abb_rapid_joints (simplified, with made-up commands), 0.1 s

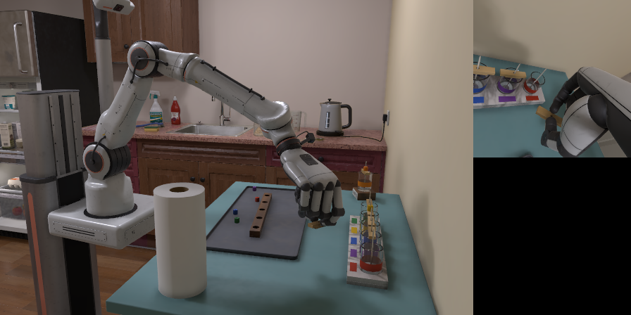R joints -1 24 94 -53 39 53, 760 -58 107, 5 -6 -100, 84 -53 8, 2, tips 24 50 154, 26 82 157, 9 64 89, -14 60 80, -31 59 72. Torso joints 484. Base. Camera 938 -972 486, -39 89 -22, 92 40 0
MoveAbsJ [-1.1,24.3,93.7,-53.1,39.2,53.5], v10, fine, tool0;
g_MoveTo 1.6;
Set_thumb [24.5,49.9,154.4];
Set_index [25.9,81.5,156.8];
Set_middle [9.2,64.0,89.4];
Set_ring [-14.1,60.0,80.0];
Set_little [-31.0,58.9,72.5];
Set_torso [484.1];
Set_base [0.0,0.0,0.0];

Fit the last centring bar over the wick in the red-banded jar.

MoveAbsJ [2.3,26.6,88.8,-37.2,31.4,32.8], v800, fine, tool0;
g_MoveTo 0.0;
Set_thumb [25.3,54.9,152.4];
Set_index [26.7,76.8,154.5];
Set_middle [9.2,64.1,89.4];
Set_ring [-14.2,60.1,80.4];
Set_little [-30.3,58.6,72.5];
Set_base [-0.1,0.1,0.0];
